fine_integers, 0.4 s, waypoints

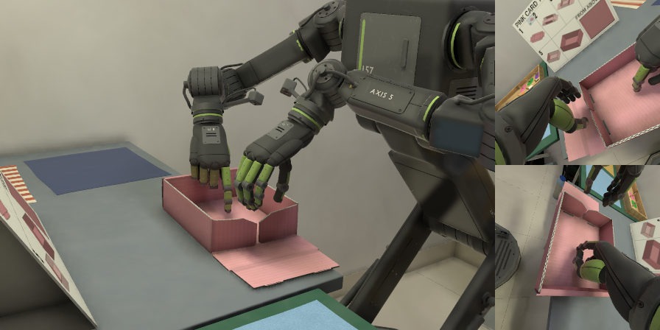R 441 -96 35, -7 -15 -99, 39 91 -16, 0, tips 33 78 95, 29 110 121, 5 41 64, -10 37 58, -22 37 55. L 464 96 94, 3 -4 -100, -100 8 -3, 45, tips 15 -17 125, 21 -77 125, 4 -77 125, -12 -78 121, -27 -80 110. Base. Camera 981 828 438, -53 -79 -31, -84 54 3
44122,-9636,3487,-6249,-30258,2485,0,3289,7778,9477,2899,10971,12149,510,4060,6394,-966,3744,5826,-2195,3747,5450,46391,9606,9423,21315,-23004,792,4547,1457,-1656,12457,2095,-7676,12548,373,-7730,12550,-1198,-7781,12140,-2722,-7957,10958,0,0,0

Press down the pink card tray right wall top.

44141,-9667,2575,-6249,-30262,2478,25,3288,7771,9474,2831,10986,12155,516,3981,6470,-981,3773,5819,-2163,3755,5484,45882,10535,9085,20174,-23968,1548,4565,1470,-1627,12459,2091,-7696,12550,351,-7763,12567,-1200,-7761,12137,-2721,-7962,10955,-7,8,3
